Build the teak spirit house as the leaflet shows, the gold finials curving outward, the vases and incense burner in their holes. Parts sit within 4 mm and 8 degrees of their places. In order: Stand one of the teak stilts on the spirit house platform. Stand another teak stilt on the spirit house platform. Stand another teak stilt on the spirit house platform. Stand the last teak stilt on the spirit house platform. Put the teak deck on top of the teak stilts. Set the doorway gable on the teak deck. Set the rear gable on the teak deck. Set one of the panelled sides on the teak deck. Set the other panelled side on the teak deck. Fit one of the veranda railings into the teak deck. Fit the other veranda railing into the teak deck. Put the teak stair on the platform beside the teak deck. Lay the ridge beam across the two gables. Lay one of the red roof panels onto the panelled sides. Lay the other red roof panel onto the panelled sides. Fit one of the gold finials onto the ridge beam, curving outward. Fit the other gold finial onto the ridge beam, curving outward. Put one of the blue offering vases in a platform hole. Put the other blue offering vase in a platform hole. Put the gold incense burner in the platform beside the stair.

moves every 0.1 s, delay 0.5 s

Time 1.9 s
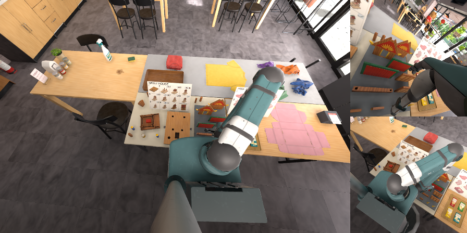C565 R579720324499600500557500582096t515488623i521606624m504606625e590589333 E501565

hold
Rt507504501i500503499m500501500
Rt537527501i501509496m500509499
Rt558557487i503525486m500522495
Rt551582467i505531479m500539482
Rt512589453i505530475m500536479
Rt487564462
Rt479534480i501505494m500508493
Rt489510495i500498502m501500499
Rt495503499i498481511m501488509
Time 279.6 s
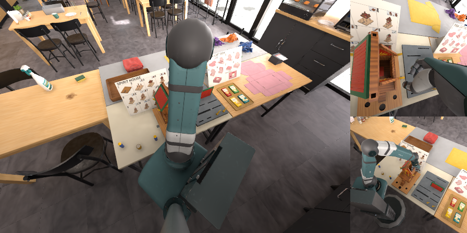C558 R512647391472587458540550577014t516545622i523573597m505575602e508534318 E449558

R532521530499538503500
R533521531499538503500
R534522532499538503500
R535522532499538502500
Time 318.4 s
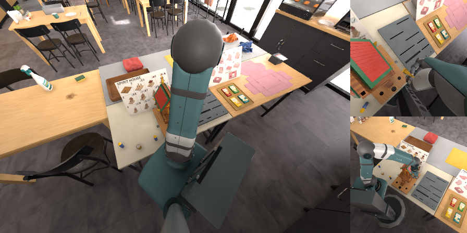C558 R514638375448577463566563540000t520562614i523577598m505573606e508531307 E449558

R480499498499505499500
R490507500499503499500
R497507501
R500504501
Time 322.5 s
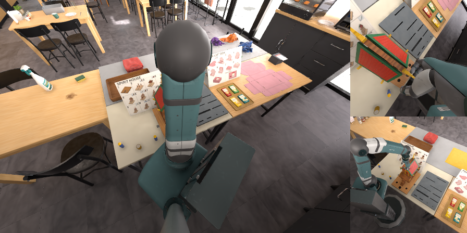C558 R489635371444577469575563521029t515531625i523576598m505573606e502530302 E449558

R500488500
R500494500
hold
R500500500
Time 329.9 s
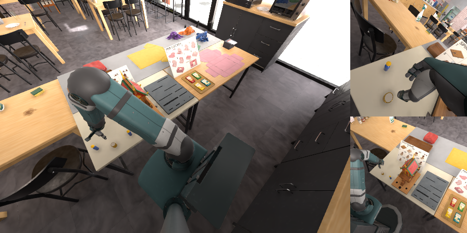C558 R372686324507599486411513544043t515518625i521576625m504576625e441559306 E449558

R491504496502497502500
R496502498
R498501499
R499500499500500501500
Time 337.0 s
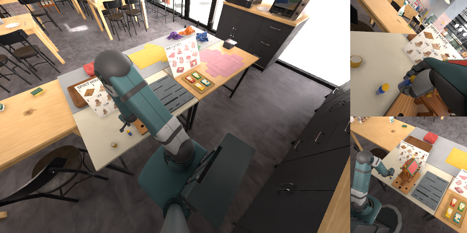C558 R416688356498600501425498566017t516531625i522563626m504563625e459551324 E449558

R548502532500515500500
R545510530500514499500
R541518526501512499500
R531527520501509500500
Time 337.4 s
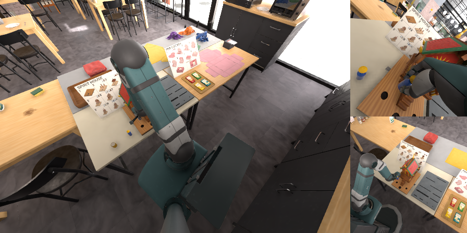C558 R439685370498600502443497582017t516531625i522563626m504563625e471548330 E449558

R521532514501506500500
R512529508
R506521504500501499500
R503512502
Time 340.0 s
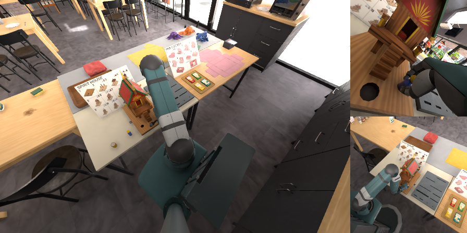C558 R461706383491597524464474590017t516531624i522563626m504563625e475575357 E449558

R499501504490500496500
hold
R500499501
hold
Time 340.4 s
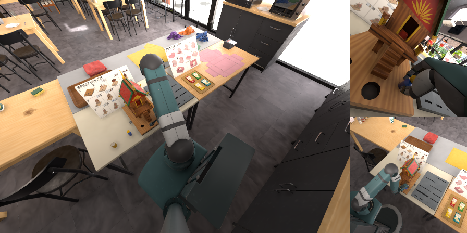C558 R461707383494599515464483592017t516531624i522563626m504563625e476571355 E449558

hold
R500503500
R500505501
R500506501
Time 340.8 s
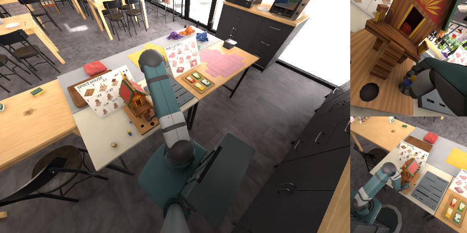C558 R460708384498600504463496593017t516531624i522563626m504563625e477568353 E449558

R500505501
hold
hold
Rt501512497i499492497m500496499
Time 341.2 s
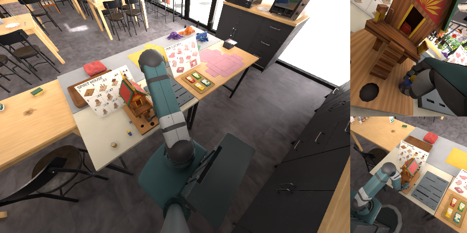C558 R460708384498600504463496593017t516531624i522563626m504563625e477569354 E449558

Rt500504499i500497499m500499499
Rt500499500i500501500m500501500
Rt500497500i500503500m500503500
Rt500495500i500505500m500505500
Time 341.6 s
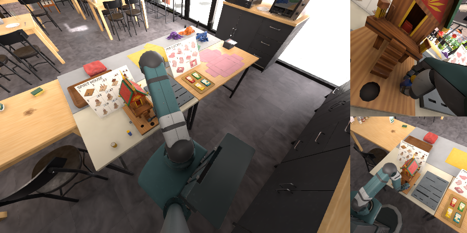C557 R460710385498600504463496593018t516530624i522563625m504563625e476570354 E449558

R500501500t500494500i500507500m500506500
hold
Rt500498500i499502500
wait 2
R500496500t500495500i500505500m500506500
R500491500
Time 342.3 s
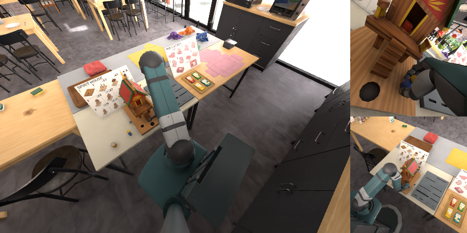C558 R460710384498600504463496593030t516524624i522569625m504569625e476570355 E449558

R500483500
R500476499
R499474496499499500500
R496474493499498500500
R491480482499496500500
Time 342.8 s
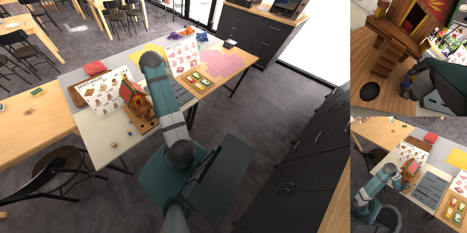C558 R460709384498600504463496593036t515521624i521573626m504573625e477569353 E449558

R486487469499493499500
R482494460499490499500
R477499455499488500500
R470502456499486500500
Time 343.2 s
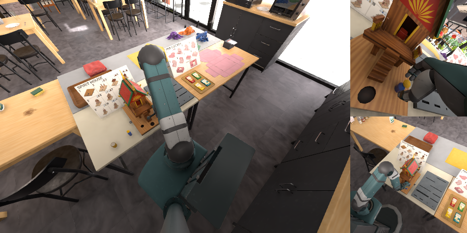C558 R460699383499600503462496593042t515519624i521575626m504576625e479558346 E449558

R464503460499485500500
R457503466499484500500
R452502472499484500500
R449503477499485500500
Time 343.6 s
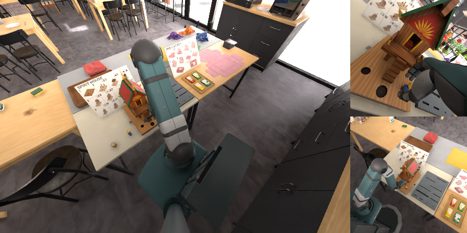C558 R454694369499600502451498587042t515518624i521575626m504576625e473554339 E449558

R448503481499487500500
R451502484499489500500
R456502488499491500500
R467501492499494500500
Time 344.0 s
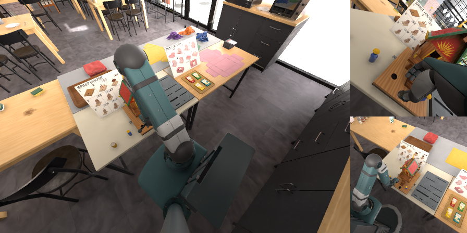C558 R438695353500600501433499574042t515518624i521575626m504576625e461554331 E449558

R478500494500496500500
R487500496
R493500498500499500500
hold
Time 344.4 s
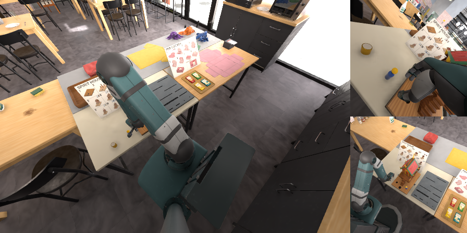C558 R418696346500600500420500560042t515518624i521575626m504576625e453556324 E449558

R499500499
hold
hold
hold
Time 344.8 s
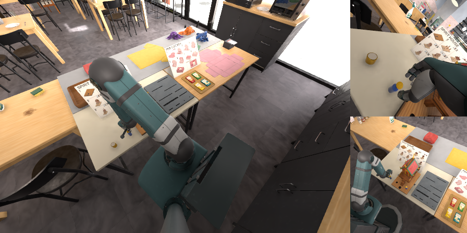C558 R410696344501600500417501555042t515518624i521575626m504576625e450557322 E449558

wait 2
R500506500500500501500
R500512500
R499519501
R499525501
R500527500
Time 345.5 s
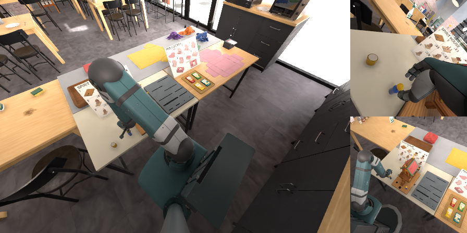C558 R409696344501600500417501555042t515518624i521575626m504576625e450557321 E449558

R500524500
R500517500
R500510500
R501505500
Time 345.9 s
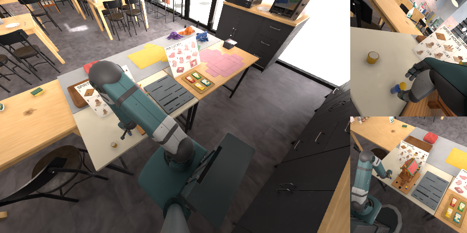C558 R409703344500600500417500555042t515518624i521575626m504576625e445564325 E449558

hold
hold
hold
Rt500506500i500495500m500495500
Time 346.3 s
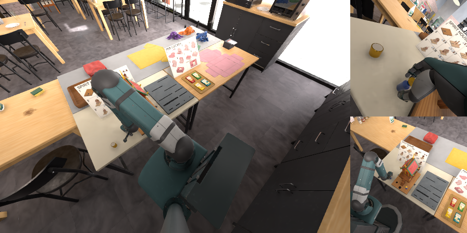C558 R409712344500600500417500555042t515518624i521575626m504576625e442572327 E449558

hold
Ri500495500m500495500
Rt500504500i500494500m500495500
Rt500504500i500494500m500495500
Ri500494500m500495500
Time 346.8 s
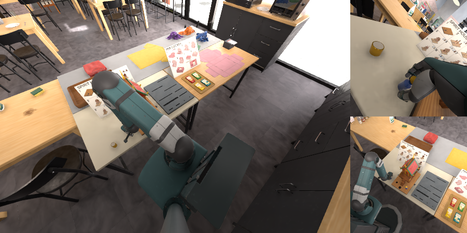C558 R409713344500600500417500555041t515519624i521575626m504575625e441572327 E449558

Rt499504500i500494500m500495500
Rt499504500i500494500m500495500
Rt500501500i500499500m500495500
Rt500499500m500495500
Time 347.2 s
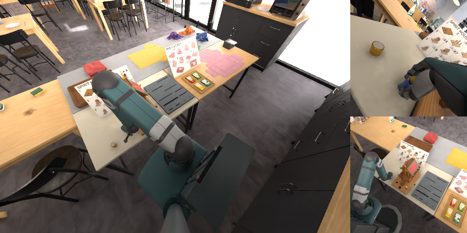C558 R409712344500600500417500555026t516526624i521566626m504568625e441572327 E449558

R500500500t501504499i500496499m500499500
Rt501510498i500492498m501499499
Rt501512497
Rt501512497i499492498m500498499
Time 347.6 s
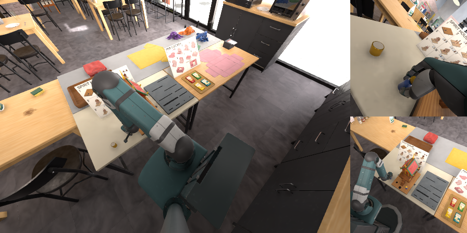C558 R409712344500600500417500555020t515527625i521563626m504562626e441572327 E449558

Rt501512497m500497499
Ri499491497m500496498
hold
Rt501512497
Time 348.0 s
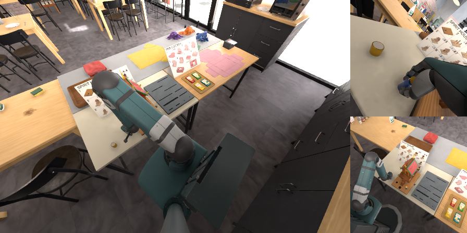C558 R409712344500600500417500555019t515528624i522561626m504562625e441572327 E449558

hold
R500497500t502513496i499491497
R500492500
R500487500t502514496
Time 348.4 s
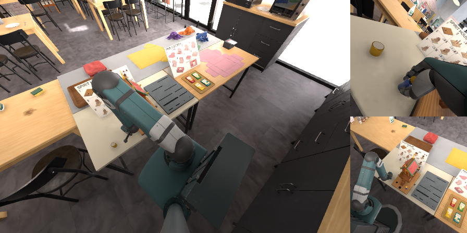C558 R409712344500600500417500555018t515529624i521561626m504562625e441572327 E449558

R500484501i499490497
R500486501
R500491500500500500500
R500496500t502515496
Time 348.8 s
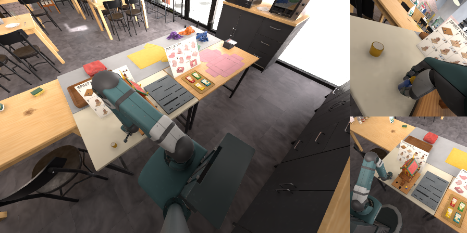C558 R409711344500600500417500555018t515529624i521561626m504562625e442570327 E449558

Ri499489496m500496498
R500499500
hold
Rt502516496
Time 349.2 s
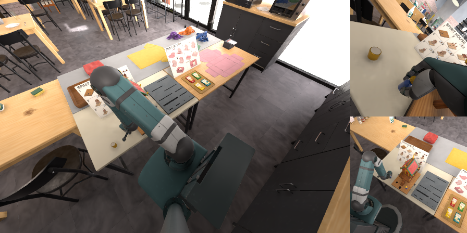C558 R409705344500600500417500555018t515529624i521561626m504562625e445565325 E449558

hold
hold
R504498503500502500500
R509496506500503501500
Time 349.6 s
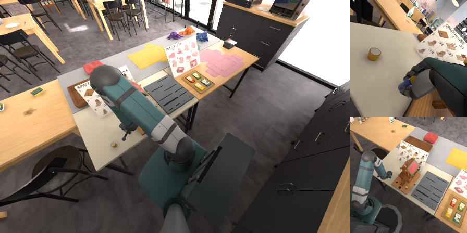C558 R409705344500600500417500555018t515529624i521561626m504562625e445565325 E449558

R517493512500506501500
R524490518499509501500
R531488523499512501500
R536489525500513502500
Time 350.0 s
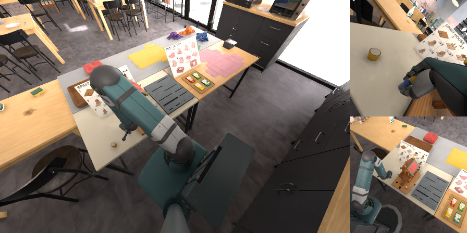C558 R410705345500600500417500556017t515529624i521561626m504562625e446565325 E449558

R534494523500512502500
R527500520500510501500
R518506513500507500500
R509510507
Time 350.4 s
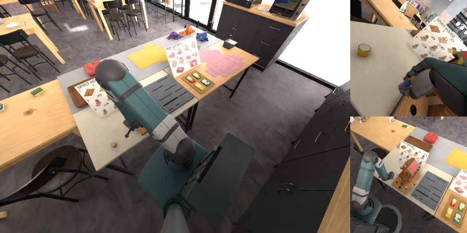C558 R419701352498600499425499566017t515529624i521561626m504562625e452561329 E449558

R504508504500501500500
R502505502
R501502500
R500501500500500500500
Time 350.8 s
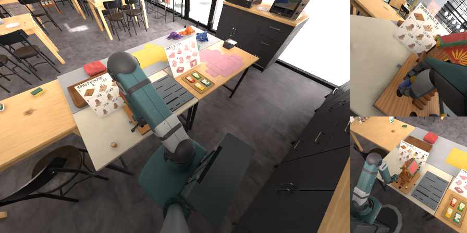C558 R430700359495600499436498577017t515529624i521561626m504562625e458560335 E449558

hold
hold
hold
hold
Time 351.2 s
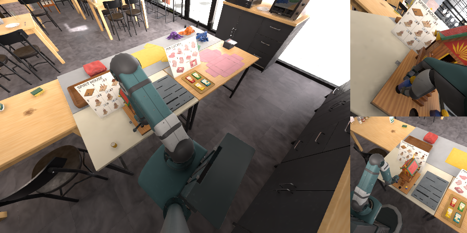C558 R431703360495600499437498578017t515529624i521561626m504562625e458563337 E449558

hold
R502502498505500504500
R503503497509500508500
R503504496511500510500
R503505496510500509500
R502506498506500506500
R501506499
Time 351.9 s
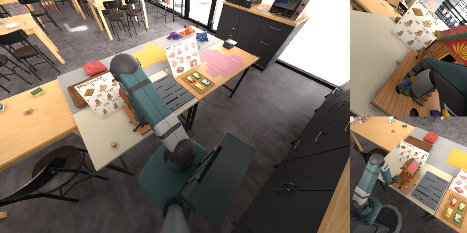C558 R431703360493600502437494577017t515529624i521561626m504562625e457564338 E449558

R501504499
R501502498
R501501498499500499500
R501500500497500498500
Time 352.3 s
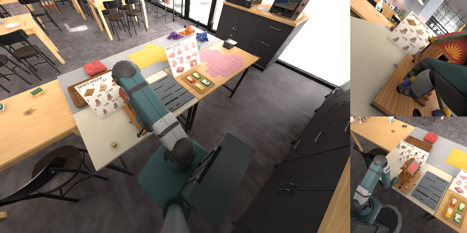C558 R432705359481597515439476576017t515529624i521561626m504562625e453574342 E449558

R499501502493500494500
R497501504489500490500
R496501504490500491500i500487495m500496499
R497501503492500493500
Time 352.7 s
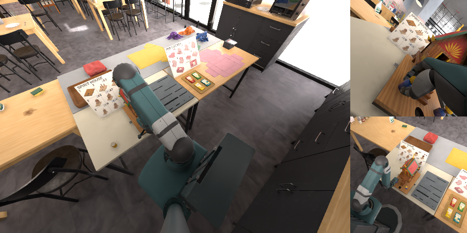C558 R432706359481597515439477576017t515529624i521561626m504562625e453575343 E449558

hold
R500500501
R500500500i498489496
Rt503513496i498491497
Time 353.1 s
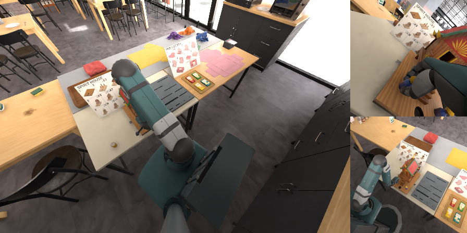C558 R431707360492600503437493578017t515530624i521561626m504563625e455569340 E449558

Rt502511497i499492498m501497500
R500502500
R500505500
R500506500t502510497
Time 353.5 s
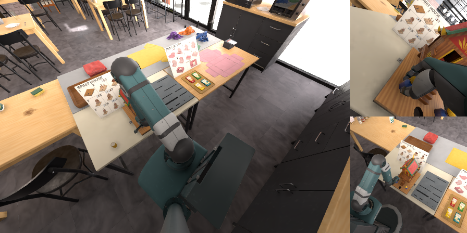C558 R431707360496600499437498578017t514530624i522561625m503563625e456567339 E449558

R500505500
R500503500
hold
Rt502513496i499490496m500496498
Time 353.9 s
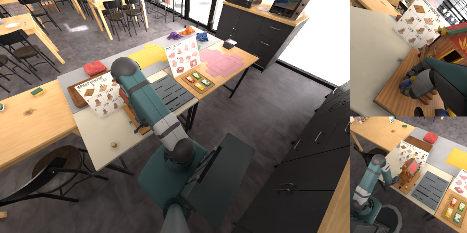C558 R431708360495600499437498578018t514530624i522561626m504563626e455568340 E449558

Rt503514496i499489496m500495498
Rt502511497i499491497m500496498
Rt501504499i500497499m500499500
Rt500499500i500502500m500502500
Rt500497500i500504500m500504500
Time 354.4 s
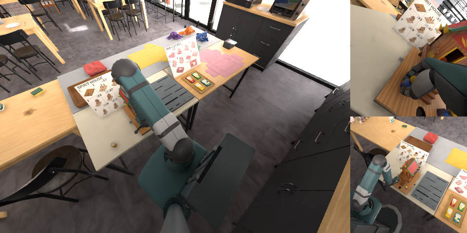C558 R431710360495600499437498578017t515529624i522561625m504563625e455570341 E449558

Rt500495500i500505500m500505500
Rt500493500i499509500m501507500
Rt500497500i499506500m501504500
Ri499503500m500502500
hold
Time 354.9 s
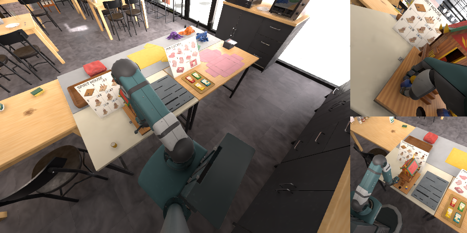C558 R431710360496600499437498578021t515528624i522563626m504565625e455570341 E449558

hold
R500496500
R500491500
R500483500
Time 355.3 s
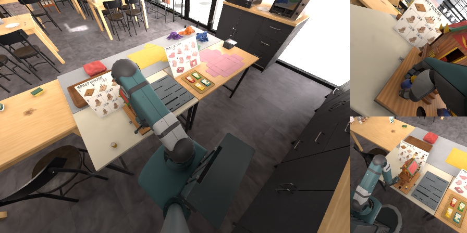C558 R431710360495600499437498578032t515523624i521570626m504570625e455570341 E449558

R500478500
R500480500
R500485500
R500492501
hold
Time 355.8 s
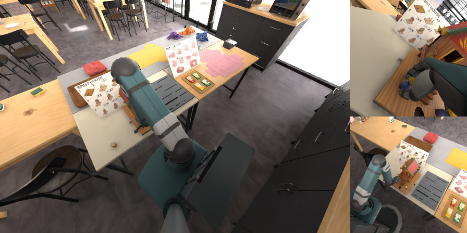C558 R431706360495600499437498578032t515523624i521570626m504570625e456566339 E449558

R500500500
hold
R499499499t501494500i500506500m500506500
R496497497500499500500t501490500i500510500m500510500
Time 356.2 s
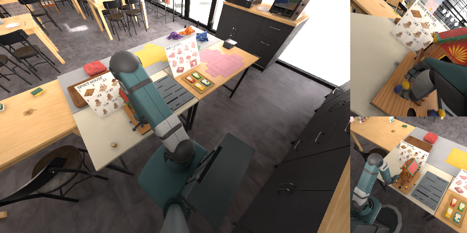C558 R431699360495600499437498578032t515523624i521570626m504570625e459559335 E449558

R492494494500497499500
R483495486500493499500t500494500
R473498478500490499500i500502500
R464501471500487499500
R459503466500485499500
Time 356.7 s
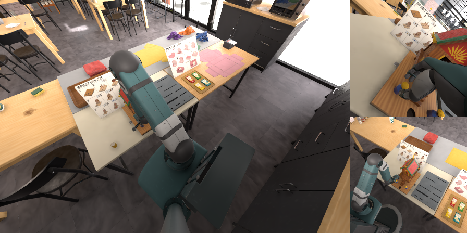C558 R430698360495600499437498577041t515519624i521575626m504575625e459559334 E449558

R457505464500485499500
R456505464501485500500
R456505463501485500500
R457505462500486500500
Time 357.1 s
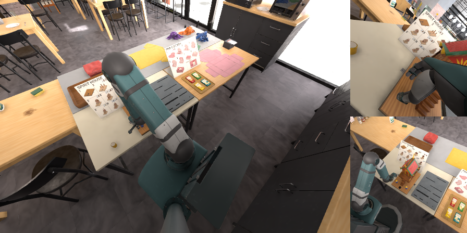C558 R418698349498600499424499565052t515513624i521580626m504580625e454558328 E449558

R460505464500487499500
R464504469500489499500
R473503476500492500500
R482502483500495501500
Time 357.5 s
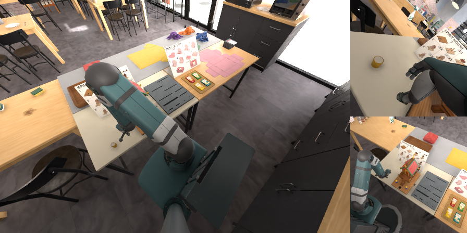C558 R402700336499600499413499548052t515513624i521580626m504580625e444561318 E449558

R489501490500497501500
R494500494
hold
R499500499
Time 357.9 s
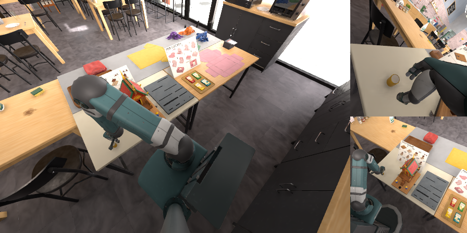C557 R387702324501600500406501534052t515513624i521580626m504580625e438564310 E449558

hold
hold
hold
hold
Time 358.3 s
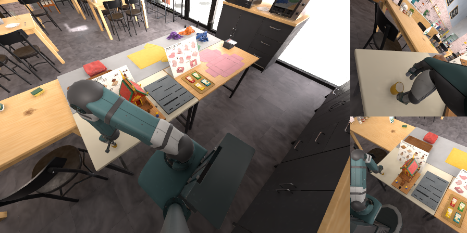C558 R384702321500600500405500531052t515513624i521580626m504580625e437565308 E449558

hold
R500505501
R500512501
R500518501
R500521501
R500517501
R500511500
R501506500
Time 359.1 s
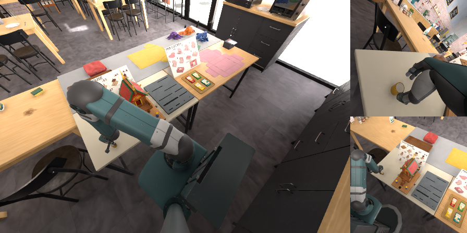C558 R384703321500600500405500531052t515513624i521580626m504580625e435567308 E449558

hold
hold
hold
hold
